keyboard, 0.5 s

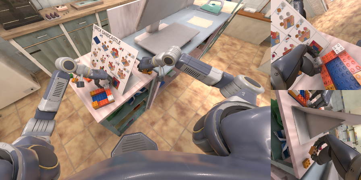R 66 455 448, 8 90 44, -98 -1 19, 25, tips 15 27 124, 22 67 125, 5 67 125, -10 43 56, -22 41 51. L -194 486 346, 1 100 1, -90 1 -43, 43, tips 15 -18 124, 23 -76 125, 6 -76 125, -10 -42 57, -22 -40 52. Base. Camera 1389, 0 84 54, 100 0 0

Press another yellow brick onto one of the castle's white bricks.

R> a32 r18 s113 q9 x15 thumb -2 1 0 L> a56 r37 w16 q15 z6 thumb 0 1 0 index 0 -1 0 middle 0 -1 0 ring 0 -1 6 little 0 -2 4
